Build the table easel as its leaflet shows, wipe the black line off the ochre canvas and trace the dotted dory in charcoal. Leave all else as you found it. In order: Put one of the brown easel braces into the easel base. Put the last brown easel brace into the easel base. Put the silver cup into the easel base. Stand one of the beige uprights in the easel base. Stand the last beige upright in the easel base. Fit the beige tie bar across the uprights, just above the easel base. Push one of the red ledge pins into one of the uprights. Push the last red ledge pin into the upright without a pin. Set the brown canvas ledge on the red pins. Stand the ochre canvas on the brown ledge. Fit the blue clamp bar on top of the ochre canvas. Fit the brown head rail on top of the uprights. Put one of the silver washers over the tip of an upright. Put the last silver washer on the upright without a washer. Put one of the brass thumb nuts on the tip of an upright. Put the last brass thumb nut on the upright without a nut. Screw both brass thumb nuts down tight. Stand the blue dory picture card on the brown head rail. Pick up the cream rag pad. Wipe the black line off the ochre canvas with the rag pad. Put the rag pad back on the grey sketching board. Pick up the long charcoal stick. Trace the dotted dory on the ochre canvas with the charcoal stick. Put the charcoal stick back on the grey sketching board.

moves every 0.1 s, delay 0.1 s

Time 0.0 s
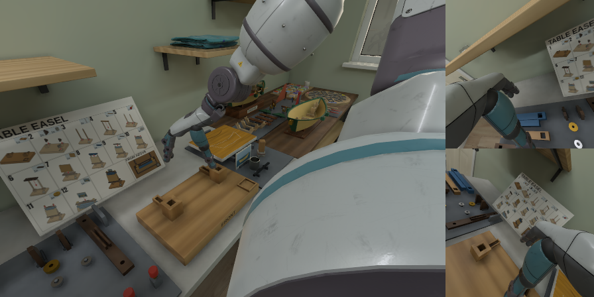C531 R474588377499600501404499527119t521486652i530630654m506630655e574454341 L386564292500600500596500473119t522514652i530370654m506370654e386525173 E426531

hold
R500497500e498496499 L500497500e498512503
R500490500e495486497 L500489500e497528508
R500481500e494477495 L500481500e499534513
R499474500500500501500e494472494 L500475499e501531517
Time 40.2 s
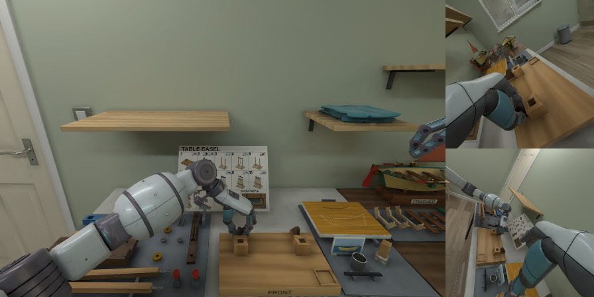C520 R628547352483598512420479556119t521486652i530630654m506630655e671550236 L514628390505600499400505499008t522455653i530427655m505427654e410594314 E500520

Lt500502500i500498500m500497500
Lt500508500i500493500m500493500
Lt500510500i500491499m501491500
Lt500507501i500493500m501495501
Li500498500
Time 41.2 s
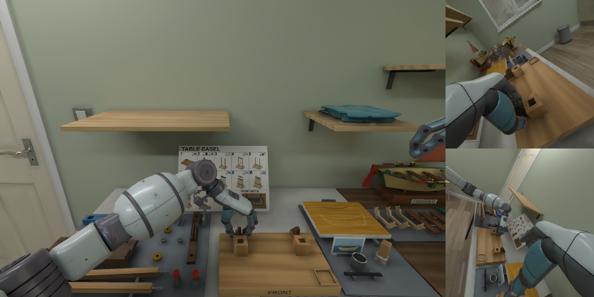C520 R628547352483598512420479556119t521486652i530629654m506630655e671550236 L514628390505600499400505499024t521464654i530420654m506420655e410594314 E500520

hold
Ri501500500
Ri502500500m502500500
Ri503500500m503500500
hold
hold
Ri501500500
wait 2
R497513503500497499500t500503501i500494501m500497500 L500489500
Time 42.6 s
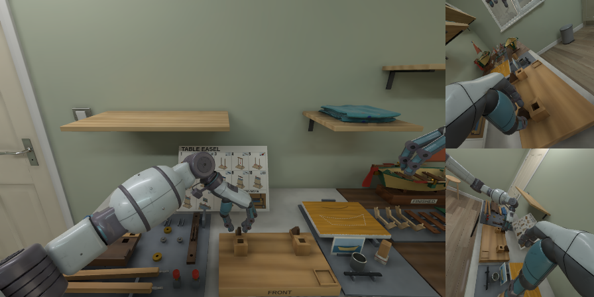C520 R625562356485599509413483547102t522496653i533616654m509621654e669554240 L511619389504600499400504492026t521465654i530419655m506419655e406591313 E500520

R485554513499487496500t500511500i500490500m500489500 L478494488497483500500
R486553513499487496500t500511500i500489500m500489500 L476499487497482500500
R486553514499488496500t500511500i500489500m500489500e492516522 L476499487497482501500i500505499e467499483
R486554514499488496500t500511500i500495500m500489500e491514522 L474499487497481501500i499512498
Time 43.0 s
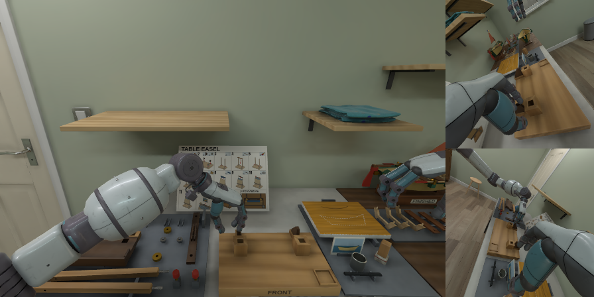C520 R619584361489599505405488530075t522509653i533603655m509607654e666561249 L502618384504600497406503467027t521465654i530417655m506419655e393592307 E500520

R486553513499488495500t500509500i500495500m501495500e489517524 L475498487497481501500i500502500
R486554513499488495500t500502500i500497500m501495500e487521526 L476500487497482501500
R487554514499488496500t500502500m500496500e486520526 L477500488497482501500
R487553514499488496500m500498500e485519526 L476501487497482502500
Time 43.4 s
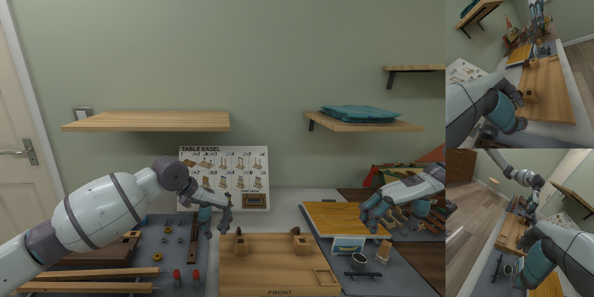C520 R614607367495600502401494513062t522516653i533598655m509599655e661569259 L492617378504600494418500443026t521465654i530419655m506419655e382591300 E500520

R487550513499489496500t500513499i500494500m500494499e484518525 L475500487498482502500
R488542509499491496500t500501500i500499500m500499500 L475501486498482503500
R492530507500493497500t500506499i500496499m500496499 L475502486498481503500
R496515504500496498500t500495500i500503500m500502500 L475503486497482504500
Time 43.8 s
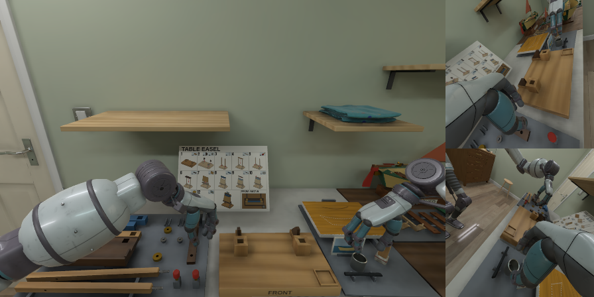C520 R609624371499600500400499500053t522522653i533595655m509596654e656576267 L482618372503600492436495423026t521465654i530419655m506419655e373590293 E500520

R499506501t500497500 L475503486497482504500
R500500500 L473503486498482504500
L471504486498482505500
L468506488498482504500
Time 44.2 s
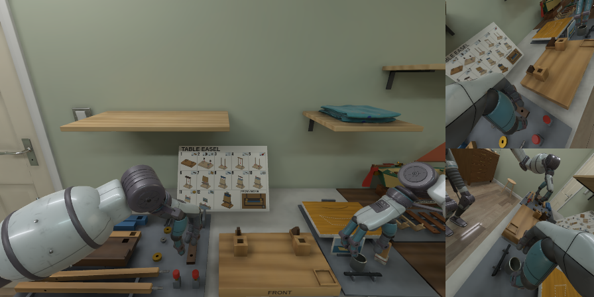C520 R609626371500600500400500499058t521519653i533597655m509597654e655576268 L471619367500599489459490410026t521465654i530419655m506419655e366589287 E500520

L465507490498482504500e482494484
L460509492498482503500e480493481
L457509494498482503500e479493479
L452510496498482502500
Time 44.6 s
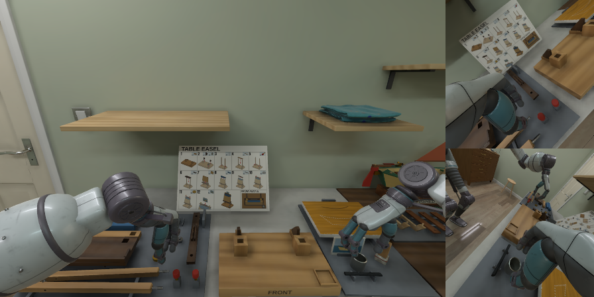C520 R609626371500600500400500499058t521519653i533597655m509597654e655576268 L455623363499599486484486402026t521465654i530419655m506419655e358586279 E500520

L452510498499484502500
L459509499499487501500
L470507500500491501500
L484504500500495501500
